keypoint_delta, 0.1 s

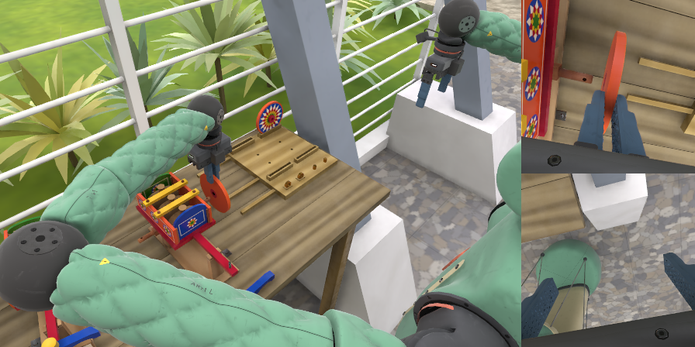R 473 532 911, 0 100 0, 73 0 68, 110. L -133 702 760, 0 100 0, 73 0 69, 9. Base. Camera 833, 0 67 74, 100 0 0

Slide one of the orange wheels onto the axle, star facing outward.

R501500499 L501505499493499494506499507 B500500500
